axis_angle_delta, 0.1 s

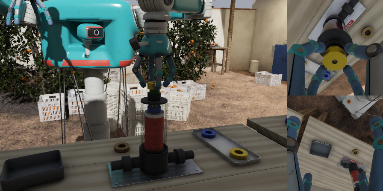R 351 -115 427, -1 0 -100, 0 100 0, 126, tips 0 -73 123, 72 0 123, 0 72 123, -72 0 123. L 547 315 260, -1 -1 -100, 22 -98 0, 44, tips 0 29 122, 29 0 123, 0 -29 123, -29 0 123. Base. Camera 1150 318 386, -97 -5 -26, -5 100 0

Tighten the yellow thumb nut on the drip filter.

right position: 0.0 0.0 0.0
left position: 0.0 0.0 -0.1; rotation: 0.02 0.00 1.00 27.0; gripper: 4.4; thumb: 0.0 0.0 0.0; index: 0.0 0.0 0.0; middle: 0.0 0.0 0.0; ring: 0.0 0.0 0.0
base: 0.0 0.0 0.0
